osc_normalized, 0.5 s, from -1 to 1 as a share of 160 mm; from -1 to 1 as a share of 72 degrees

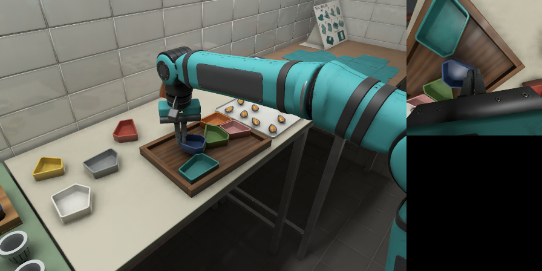R 723 78 60, 0 0 -100, 48 88 0, 4. Camera 146 433 539, 66 -50 -57, -60 -80 0

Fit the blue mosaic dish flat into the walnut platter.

[-0.015, -0.009, -0.087, 0.000, 0.000, 0.000, 1.00]
